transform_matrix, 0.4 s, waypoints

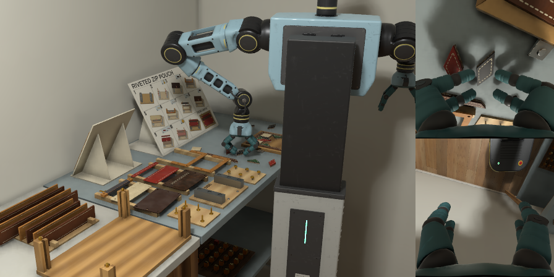R 305 -275 195, 0 0 -100, 0 100 0, 112, tips 19 -66 131, 19 66 131, -19 66 131, -19 -66 131. L 170 283 -1, -9 -1 -100, 7 -100 0, 27, tips 19 22 109, 19 -21 109, -19 -21 109, -19 21 109. Base. Camera -1571 -73 739, 90 25 -35, 27 -96 0
right matrix: -1.000 0.000 -0.002 0.305 0.000 1.000 -0.001 -0.275 0.002 -0.001 -1.000 0.195; gripper: 0.112; thumb: 0.019 -0.066 0.131; index: 0.019 0.066 0.131; middle: -0.019 0.066 0.131; ring: -0.019 -0.066 0.131
left matrix: 0.993 0.072 -0.091 0.170 0.071 -0.997 -0.009 0.283 -0.092 0.003 -0.996 -0.001; gripper: 0.027; thumb: 0.019 0.022 0.109; index: 0.019 -0.021 0.109; middle: -0.019 -0.021 0.109; ring: -0.019 0.021 0.109
base: 0.000 0.000 0.000

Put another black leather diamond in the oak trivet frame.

right matrix: -1.000 0.000 0.000 0.304 0.000 1.000 0.000 -0.275 0.000 0.000 -1.000 0.195
left matrix: 0.993 0.072 -0.091 0.170 0.071 -0.997 -0.009 0.283 -0.092 0.003 -0.996 0.000; gripper: 0.011; thumb: 0.019 0.013 0.109; index: 0.019 -0.013 0.109; middle: -0.019 -0.013 0.109; ring: -0.019 0.013 0.109
